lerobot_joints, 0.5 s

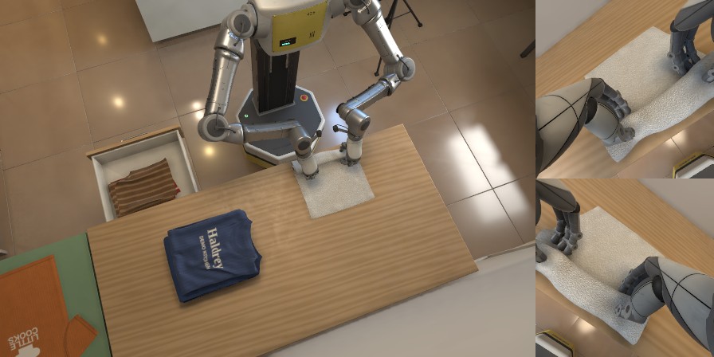R joints 59 46 -87 115 40 -66 90, 556 -85 837, -28 8 -96, 96 9 -28, 24, tips 15 31 134, 25 71 135, 6 71 135, -12 71 131. L joints 37 34 -58 112 33 -85 69, 555 78 835, -29 -9 -95, -96 9 28, 28, tips 15 -28 134, 25 -73 136, 6 -72 135, -12 -73 131. Torso joints 773. Base. Camera 1081 -469 2459, -31 11 -94, 33 94 0
{"right_j1.pos": 59.2, "right_j2.pos": 45.9, "right_j3.pos": -86.8, "right_j4.pos": 114.9, "right_j5.pos": 40.1, "right_j6.pos": -65.8, "right_j7.pos": 90.2, "right_grip.pos": 24, "right_thumb_x.pos": 15.3, "right_thumb_y.pos": 30.6, "right_thumb_z.pos": 134.1, "right_index_x.pos": 24.8, "right_index_y.pos": 71.4, "right_index_z.pos": 135.4, "right_middle_x.pos": 6.2, "right_middle_y.pos": 71.1, "right_middle_z.pos": 135.3, "right_ring_x.pos": -11.7, "right_ring_y.pos": 70.5, "right_ring_z.pos": 131.1, "left_j1.pos": 37.1, "left_j2.pos": 34.0, "left_j3.pos": -57.5, "left_j4.pos": 112.5, "left_j5.pos": 32.7, "left_j6.pos": -84.7, "left_j7.pos": 69.1, "left_grip.pos": 27, "left_thumb_x.pos": 14.9, "left_thumb_y.pos": -28.1, "left_thumb_z.pos": 134.1, "left_index_x.pos": 24.9, "left_index_y.pos": -72.5, "left_index_z.pos": 135.7, "left_middle_x.pos": 6.5, "left_middle_y.pos": -72.3, "left_middle_z.pos": 135.5, "left_ring_x.pos": -11.8, "left_ring_y.pos": -72.8, "left_ring_z.pos": 131.4, "t1.pos": 773.2, "forward.pos": 0.0, "left.pos": 0.0, "turn_left.pos": 0.0}

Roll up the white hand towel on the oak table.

{"right_j1.pos": 55.9, "right_j2.pos": 46.3, "right_j3.pos": -87.9, "right_j4.pos": 117.1, "right_j5.pos": 26.1, "right_j6.pos": -66.7, "right_j7.pos": 95.1, "right_grip.pos": 29, "right_thumb_x.pos": 14.8, "right_thumb_y.pos": 27.6, "right_thumb_z.pos": 133.9, "right_index_x.pos": 24.7, "right_index_y.pos": 73.6, "right_index_z.pos": 135.4, "right_middle_x.pos": 6.2, "right_middle_y.pos": 74.1, "right_middle_z.pos": 135.3, "right_ring_x.pos": -11.7, "right_ring_y.pos": 74.0, "right_ring_z.pos": 131.2, "left_j1.pos": 34.4, "left_j2.pos": 34.5, "left_j3.pos": -59.8, "left_j4.pos": 115.1, "left_j5.pos": 21.4, "left_j6.pos": -81.9, "left_j7.pos": 71.1, "left_grip.pos": 28, "left_thumb_x.pos": 15.2, "left_thumb_y.pos": -28.0, "left_thumb_z.pos": 134.1, "left_index_x.pos": 24.9, "left_index_y.pos": -73.2, "left_index_z.pos": 135.7, "left_middle_x.pos": 6.5, "left_middle_y.pos": -72.4, "left_middle_z.pos": 135.5, "left_ring_x.pos": -11.8, "left_ring_y.pos": -73.5, "left_ring_z.pos": 131.4, "t1.pos": 772.6, "forward.pos": 0.1, "left.pos": -0.1, "turn_left.pos": 0.0}
